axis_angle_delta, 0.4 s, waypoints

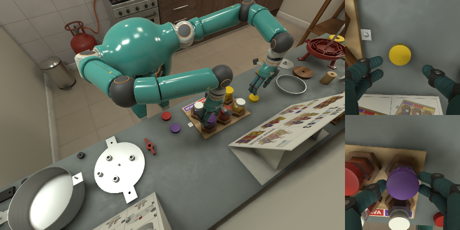R 498 122 889, 0 0 -100, 14 -99 0, 47, tips 0 -33 146, 12 32 146, -12 32 147. L 478 441 879, 4 0 -100, -1 100 0, 61, tips 0 40 145, 12 -38 146, -12 -38 146. Base. Camera 767 -181 1464, -53 24 -82, 49 87 -6

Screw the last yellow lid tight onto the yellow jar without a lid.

right position: -0.1 -0.1 0.5; rotation: 0.00 0.00 1.00 40.2; gripper: 5.7; thumb: 0.0 -0.6 -0.1; index: 0.0 0.5 0.0; middle: 0.0 0.4 0.0
left position: 0.0 0.0 0.0; gripper: 6.1; thumb: 0.0 0.0 0.0; index: 0.0 0.0 0.0; middle: 0.0 -0.1 0.0
base: 0.0 0.0 0.0
